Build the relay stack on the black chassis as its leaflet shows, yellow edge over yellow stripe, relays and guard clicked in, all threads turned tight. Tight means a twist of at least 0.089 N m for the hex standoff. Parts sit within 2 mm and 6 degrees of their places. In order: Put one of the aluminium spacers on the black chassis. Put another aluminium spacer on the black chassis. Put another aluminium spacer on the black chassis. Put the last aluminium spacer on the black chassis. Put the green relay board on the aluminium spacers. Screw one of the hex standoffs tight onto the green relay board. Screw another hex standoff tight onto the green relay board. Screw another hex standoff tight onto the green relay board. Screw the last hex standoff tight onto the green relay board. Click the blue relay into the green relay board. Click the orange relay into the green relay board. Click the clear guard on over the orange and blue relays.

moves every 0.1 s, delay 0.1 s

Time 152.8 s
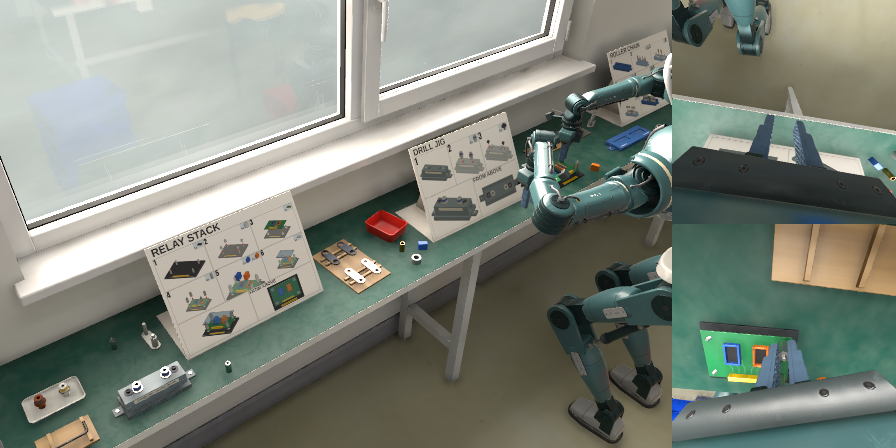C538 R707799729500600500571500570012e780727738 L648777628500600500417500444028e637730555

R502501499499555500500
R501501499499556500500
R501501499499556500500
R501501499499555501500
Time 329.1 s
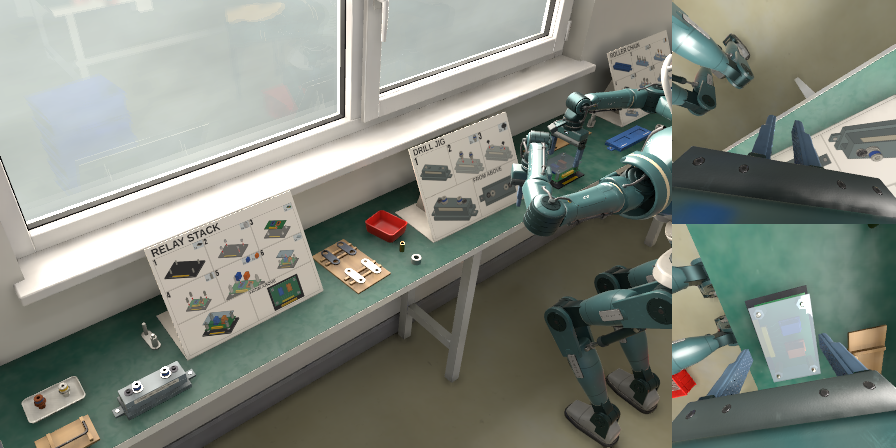C538 R703786711499600500440500580093e774737733 L645777628501600500401501517024e631731555

R521469471
R521473471
R517482476500500499500
R511494484
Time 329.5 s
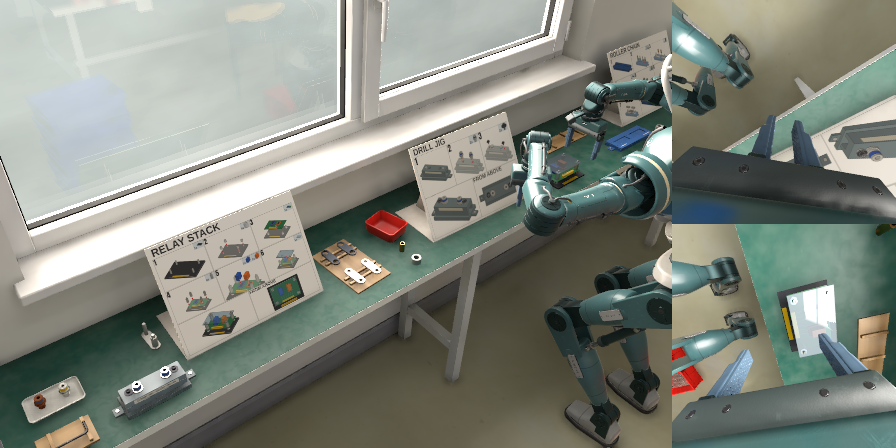C538 R711773699499600500440499580093e777731733 L645777628501600500401501517024e631731555

R506502491
R502504497
R501503499
R500502500
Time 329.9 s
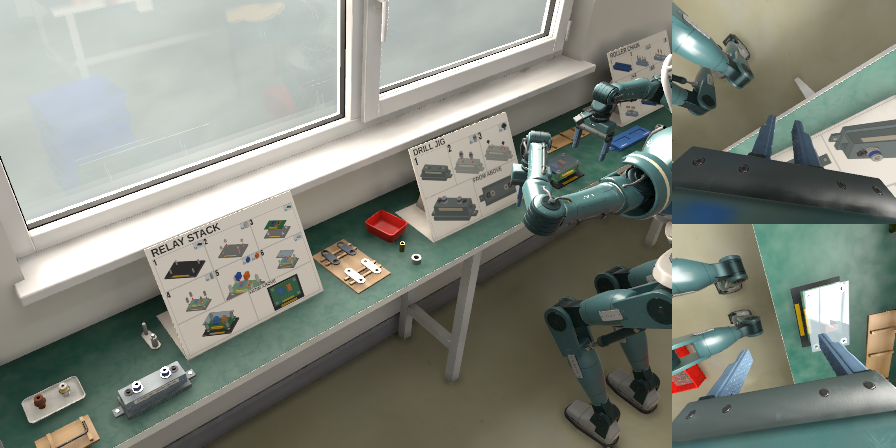C538 R713773696500600500440500580093e777732733 L645777628501600500401501517024e631731555

hold
hold
hold
hold
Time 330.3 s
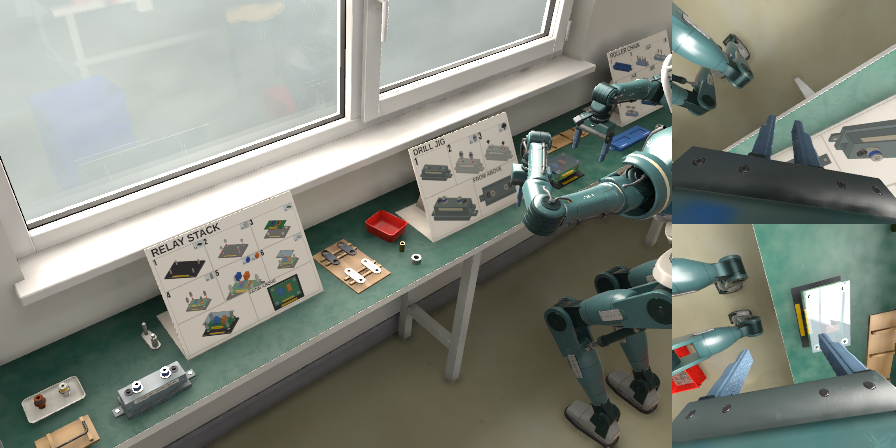C538 R713773696500600500440500580093e777732733 L645777628501600500401501517024e631731555

hold
hold
hold
hold
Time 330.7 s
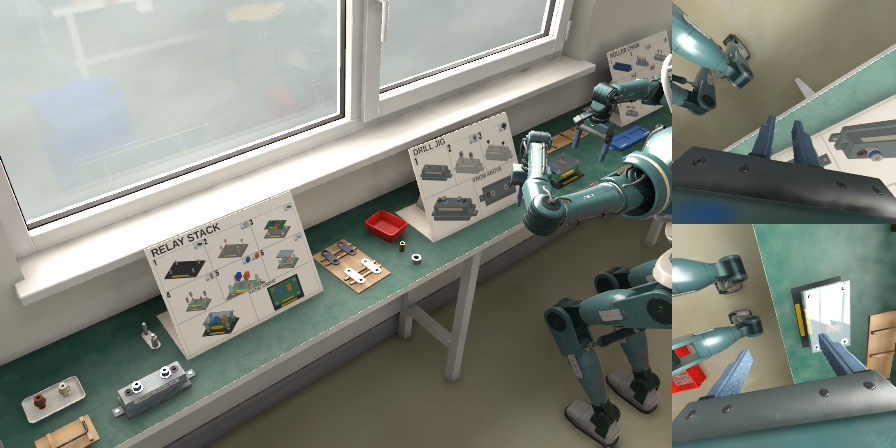C538 R713773696500600500440500580093e777732733 L645777628501600500401501517024e631731555

hold
hold
hold
hold
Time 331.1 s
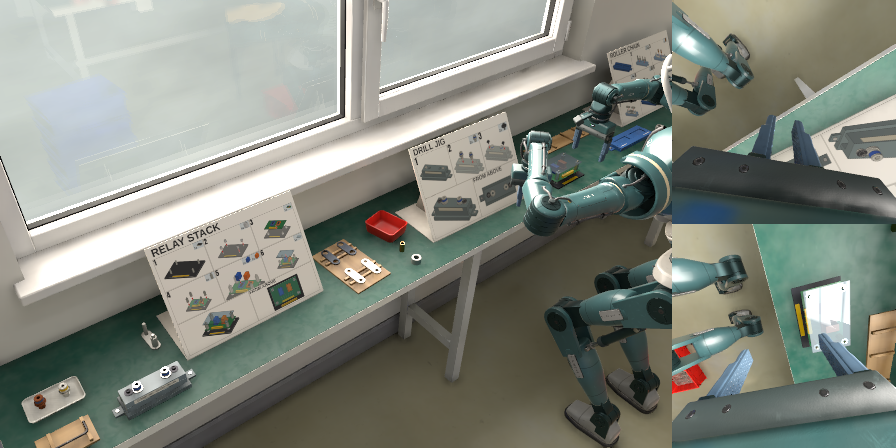C538 R713773696500600500440500580093e777732733 L645777628501600500401501517024e631731555

done
